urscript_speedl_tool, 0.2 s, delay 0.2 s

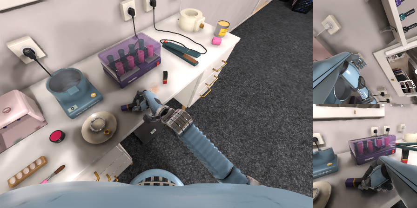R -96 487 298, -71 70 -11, -15 0 99, 0, tips 18 72 127, 17 104 127, 7 68 78, -10 62 67, -21 61 59. L -416 183 262, 65 -11 75, 68 -36 -64, 108, tips 16 -23 126, 25 -155 127, 7 -155 127, -11 -156 122, -28 -156 103. Camera 501, 0 85 53, 100 0 0

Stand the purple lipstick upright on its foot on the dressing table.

speedl(in_tool([0.060, 0.011, -0.063, -0.04, -0.46, -0.10]), a=5) # right
rq_move(255) # right
set_thumb([0.002, -0.018, 0.008]) # right
set_index([-0.001, 0.028, 0.010]) # right
set_middle([-0.003, -0.002, -0.014]) # right
set_ring([0.001, -0.001, -0.012]) # right
set_little([-0.005, 0.001, -0.015]) # right
speedl(in_tool([0.000, 0.000, 0.000, 0.00, 0.00, 0.00]), a=5) # left
rq_move(0) # left
set_thumb([0.000, 0.000, 0.000]) # left
set_index([0.000, 0.000, 0.000]) # left
set_middle([0.000, 0.000, 0.000]) # left
set_ring([0.000, 0.000, 0.000]) # left
set_little([0.000, 0.000, 0.000]) # left
